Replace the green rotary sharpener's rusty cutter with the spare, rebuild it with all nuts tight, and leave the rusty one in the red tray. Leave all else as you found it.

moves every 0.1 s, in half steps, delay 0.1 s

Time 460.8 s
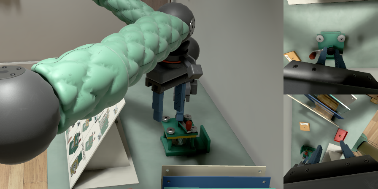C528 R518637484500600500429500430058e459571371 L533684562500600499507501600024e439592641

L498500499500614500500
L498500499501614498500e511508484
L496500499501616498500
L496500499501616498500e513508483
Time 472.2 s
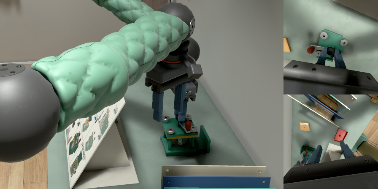C528 R518637484500600500429500430058e459571372 L533685562500600501472499596025e439592640

L498502499500614500500
L498502499500618500500e508510488
L498502499500618500500
L498502499500614500500e508510488
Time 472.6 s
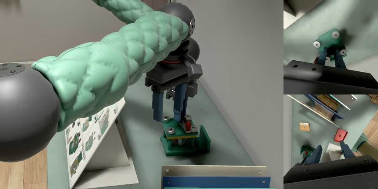C528 R518637484500600500429500430058e459571372 L533685563500600500560500580025e439592641

L498502499500616500500
L496502499500616500500e510512486
L496502499500616500500
L496502499500616500500e510512486
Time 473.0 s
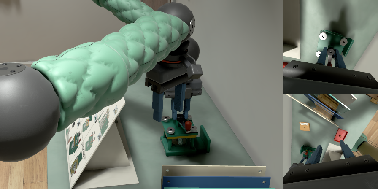C528 R518637484500600500429500430058e459571372 L533685563500600500598500522025e439592641

L496502499500618500500
L496502499500616500500e513512483
L496502499500614500500
L496502499500614500500e511510484
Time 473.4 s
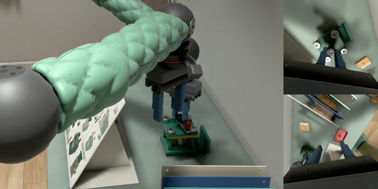C528 R518637484500600500429500430058e459571371 L533685563500600500582500443025e439592641

L496502499500614500510
L496500499500586500508
L496498499500542500500
L498494499500484500500e513506483
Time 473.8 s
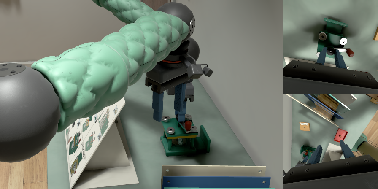C528 R518637484500600500429500430058e459571372 L533685562500600500512500401033e439593641

L498494499500428500500
L498494499500396500500e513508483
L498496499500386500500
L499496498500386500500e511508484
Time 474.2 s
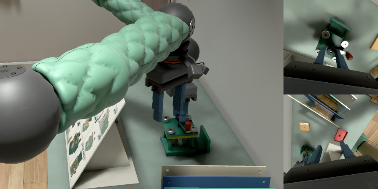C528 R518637484500600500429500430058e459571371 L533685563500600500538500407033e439592641

L496498499500384500500
L498496499500388500500e513510483
L498498501500386500500
L498496499500384500500e513510483
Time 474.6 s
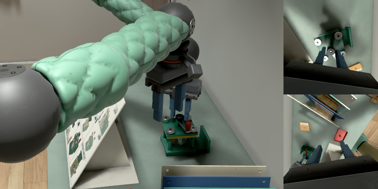C528 R518637484500600500429500430058e459571371 L533685562500600500596500473033e439592641

L498494499500384500500
L498496499500384500500e514504481
L496498499500384500500
L498496499500384500500
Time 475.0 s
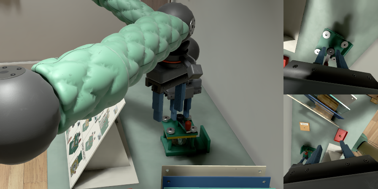C528 R518637484500600500429500430058e459571371 L533685563500600500586500552033e439592641

L496500499500384500500e513514483
L498496499500386500500
L499496498500384500500e511506484
L498496499500384500500
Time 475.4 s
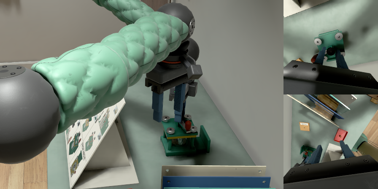C528 R518637484500600500429500430058e459571371 L533685562500600500521500598033e439592641

L498496499500384500500e511506484
L496500501500384500500
L498496499500386500500e508508488
L498496499500384500500
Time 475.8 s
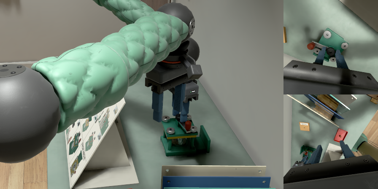C528 R518637484500600500429500430058e459571371 L533685562500600500451500587033e439592641

L498496499500386500500e513508483
L498498499500386500500
L498496499501384498500e510510486
L498494499501406498486
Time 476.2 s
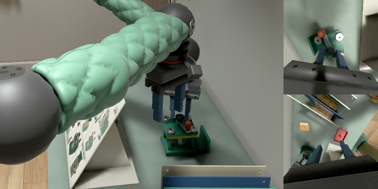C528 R518637484500600500429500430058e459572371 L533685563500600500401500514033e439592640

L496498499500450500500
hold
L498496499500498500500
hold
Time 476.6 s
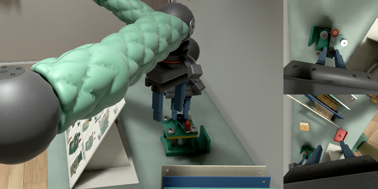C528 R518637484500600500429500430058e459571371 L533685562500600500404500471025e439592641

hold
L498496499500500500492
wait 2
L498500499501544498490e511508484
L498502499501590498500
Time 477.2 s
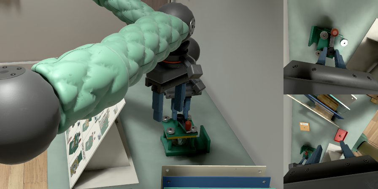C528 R518637484500600500429500430058e459571371 L533685562500600500404500473025e439592641

L498504499500612500500e511514484
L498504499500612500500
L498504499500614500500e508512488
L498504499500612500500
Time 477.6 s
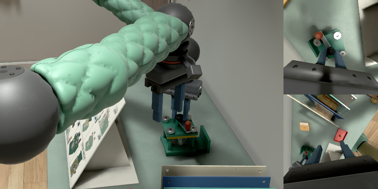C528 R518637484500600500429500430058e459571371 L533685562500600500408500540025e439592640

L498504499500612500500e511508484
L496504499498612499500
L498504499500614500500e508514488
L498504499500616500500
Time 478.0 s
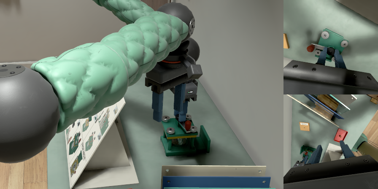C528 R518637484500600500429500430058e459571372 L533685562500600500464500593025e439592640

L498504499500614500500e508512488
L496506499500614500500
L496506499500612500500e513512483
L498506499500614500500
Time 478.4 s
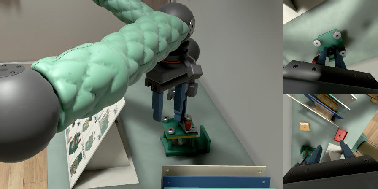C528 R518637484500600500429500430058e459571372 L533685562500600500552500586025e439592640

L496506499500614500500e513514483
L496506499500612500500
L496506499500614500500e513514483
L496506499500612500500
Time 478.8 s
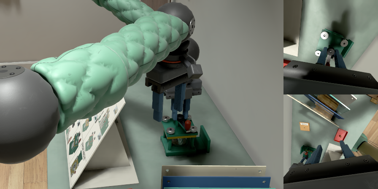C528 R518637484500600500429500430058e459571372 L533685562500600500598500521025e439592641

L496506499500612500500e511514484
L496506499500614500500
L496506499500614500500e511510484
L496508499500614500500
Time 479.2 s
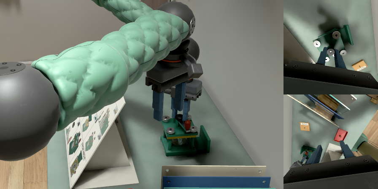C528 R518636484500600500429500430058e459570372 L533685562500600500583500444025e439592641

L496508499500612500500
L496508499500610500500e513514483
L496508499500594500500
L496508499500570500500
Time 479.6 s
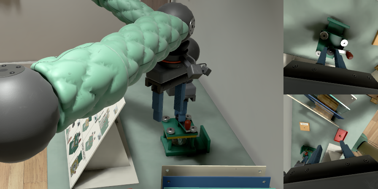C528 R518637484500600500429500430058e459571372 L533685562500600500528500404025e439592641

L496508499500542500500
hold
hold
L496502499
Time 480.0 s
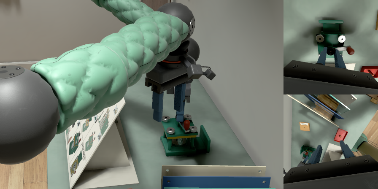C528 R518637484500600500429500430058e459571372 L533685562500600500495500400025e439593641

L496498499500502500511
L496496499
hold
hold
hold
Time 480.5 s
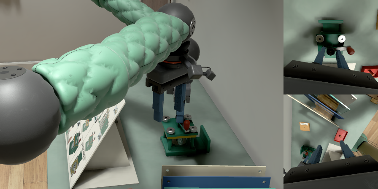C528 R518637484500600500429500430058e459571371 L533685562500600500494500400036e439593641

L498496499
hold
hold
hold
L498476499
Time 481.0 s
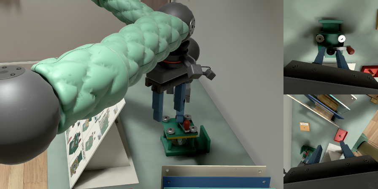C528 R518637484500600500429500430058e459571371 L533685562500600500494500400036e439593641

L498456499500498500503e510488488
L498438499500494500500e507474492
L496438499500486500511
L498448499502470501500
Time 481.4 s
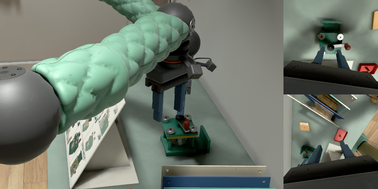C528 R518637484500600500429500430058e459571371 L533678562500600500496500400039e438589642

L496470499502456501508
L499482498500446500500
L498488499500438500515e510500486
L498490499500422500500e510500486
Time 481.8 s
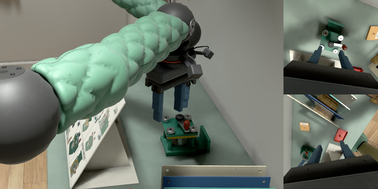C528 R518637484500600500429500430058e459571371 L533671562500600500529500404065e438586642

L498488499500408500516e510500486
L496488499500398500500e510502486
L496488499500396500511e510504486
L498488499500406500500e513508485
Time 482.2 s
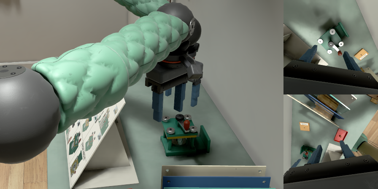C528 R518637484500600500429500430058e459571371 L533669563500600500581500442095e438584642

L498490499500420500508e513508485
L498494499500434500500e513502483
L496504499500440500505
L498514499500452500500
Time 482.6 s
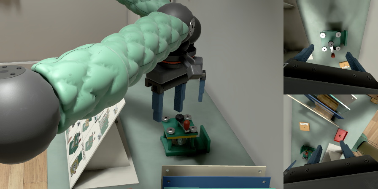C528 R518637484500600500429500430058e459571371 L533668563500600500599500488105e437582642

L498528499500464500500
L498536499500480500500
L498532499
L498518499
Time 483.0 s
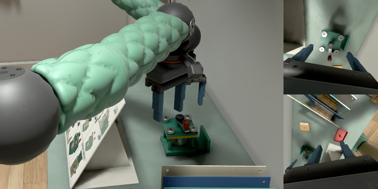C528 R518637484500600500429500430058e459571371 L533674562500600500599500516110e438585642

hold
hold
hold
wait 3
L496516499
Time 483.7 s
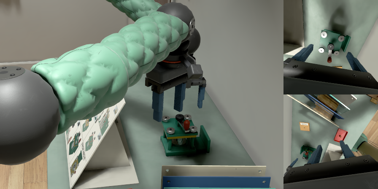C528 R518637484500600500429500430058e459571371 L533676563500600500599500515110e438587642

L496538499500498500500e520526477
L496556499
L498560499
L498560501
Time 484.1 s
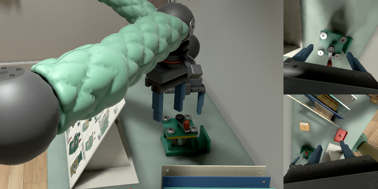C528 R518637484500600500429500430058e459572371 L533683562500600500599500516110e439589641

L498554499
L498542499e516528475
L496530499e515522477
L498512499
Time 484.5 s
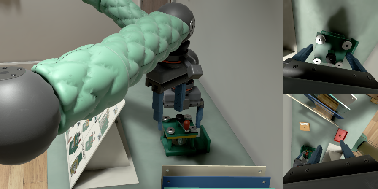C528 R518637484500600500429500430058e459571371 L533694562500600500599500516110e440596639

L496506499
hold
L498496499500500500470
L498496499
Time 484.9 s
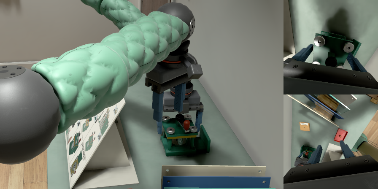C528 R518637484500600500429500430058e459571371 L533697562500600500599500516110e440596639

hold
hold
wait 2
L489484495
L480474492
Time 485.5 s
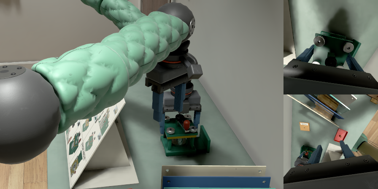C528 R518637484500600500429500430058e459571371 L533697563500600500599500516095e440596639

L464472487
L451472483
L443472481
L446476479e496496505
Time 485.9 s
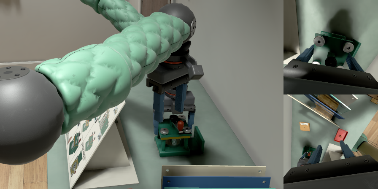C528 R519637484499600500429500430058e459571371 L526697561499600500599501516095e438595642

L451466481e499494502
L457474483e500502500
L474486490e504510495
L487514494501500496515e510514486
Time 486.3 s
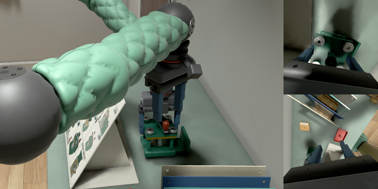C528 R518637484500600500429500430058e459571371 L516695557499600500599501516095e435594645

L499510498
L501498498501500498500
L498502499
hold
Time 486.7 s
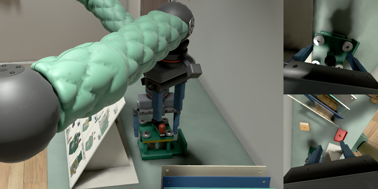C528 R518636484500600500429500430058e459571371 L515696557501600500599499516110e436594645

hold
hold
hold
hold
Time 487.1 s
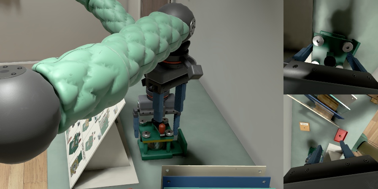C528 R518637484500600500429500430058e459571372 L515697557500600500599500516110e436595645

hold
L498480499
L498458499
L500428500
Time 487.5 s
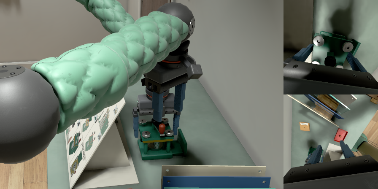C528 R518637484500600500429500430058e459571371 L515697557500600500599500516110e435594645

L498412499e502464499
L500396500e500454500
L500394506e498458501
L501394519e491464508
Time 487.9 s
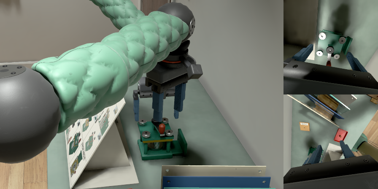C528 R518637484500600500429500430058e459571371 L515682557500600500599500516110e434586647

L502396536e482468518
L503404553e477468522
L501416567e471476527
L501420573e469476526
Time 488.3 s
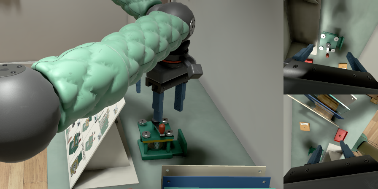C528 R518637484500600500429500430058e459571372 L516659564500600500599500516110e428577653

L501424573e472478523
L501434565e481484515
L502444551e486490511
L499460537e495492503
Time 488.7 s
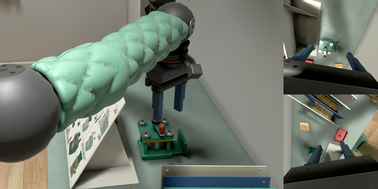C528 R518637484500600500429500430058e459571371 L516645578500600500599500516110e420572660

L499472523e503498497
L499484510
L498494501
hold
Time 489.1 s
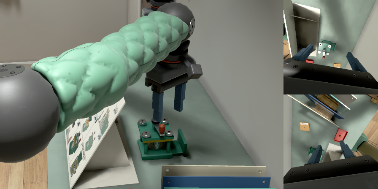C528 R518637484500600500429500430058e459571371 L517639584500600500599500516110e416570662

hold
hold
hold
hold
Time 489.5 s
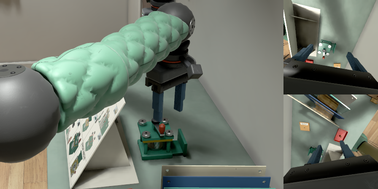C528 R518637484500600500429500430058e459571372 L517639584500600500599500516110e416570662

hold
hold
hold
hold
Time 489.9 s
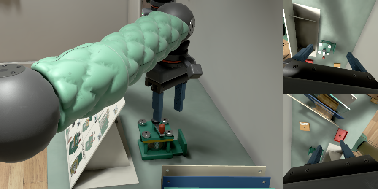C528 R518637484500600500429500430058e459571372 L517639584500600500599500516110e416570662

done
